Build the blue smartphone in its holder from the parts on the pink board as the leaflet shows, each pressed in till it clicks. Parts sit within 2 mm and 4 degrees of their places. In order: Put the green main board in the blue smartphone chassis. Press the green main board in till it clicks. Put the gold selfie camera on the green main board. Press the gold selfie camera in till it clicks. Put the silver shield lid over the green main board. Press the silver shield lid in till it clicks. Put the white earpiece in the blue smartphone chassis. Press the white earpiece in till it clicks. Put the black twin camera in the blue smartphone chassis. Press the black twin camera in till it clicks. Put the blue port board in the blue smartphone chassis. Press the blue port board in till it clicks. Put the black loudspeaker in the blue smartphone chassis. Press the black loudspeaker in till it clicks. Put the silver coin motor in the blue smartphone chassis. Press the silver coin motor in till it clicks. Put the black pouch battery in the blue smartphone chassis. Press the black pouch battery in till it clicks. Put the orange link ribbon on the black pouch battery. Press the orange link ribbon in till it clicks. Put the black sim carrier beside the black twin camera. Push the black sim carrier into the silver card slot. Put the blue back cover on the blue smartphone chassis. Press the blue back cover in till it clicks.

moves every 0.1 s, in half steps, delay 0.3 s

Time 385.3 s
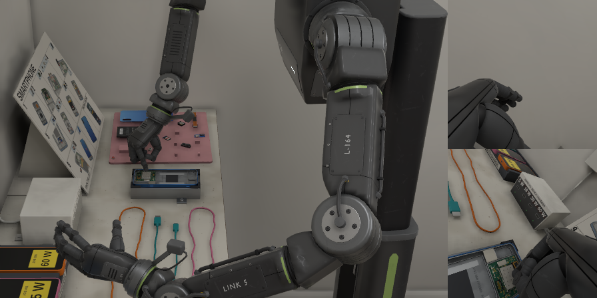C528 R456728646506600493420501440000t519537569i515540605m505536563r491534556l482533551e487621700 L446679512458483589586523546080t513510603i518411604m503411605r489410602l476412586e549659485

R502508500
R500502500500494502500
R502502500500486502500
R502502502500482500500
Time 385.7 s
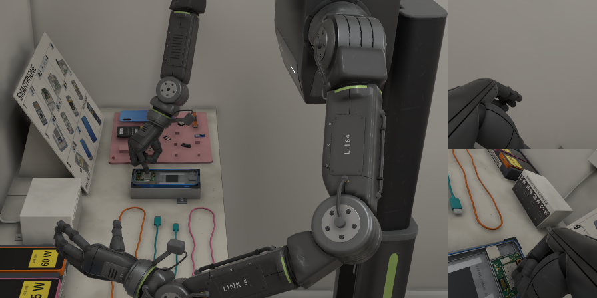C528 R457729646506600493420500440000t518537568i515539604m505536563r491534556l481532550e487623700 L446679512458483589586523546080t513510603i518411604m503411605r489410602l476412586e549659485

R502502502500486500500
hold
R502498500i499503501
R502492500
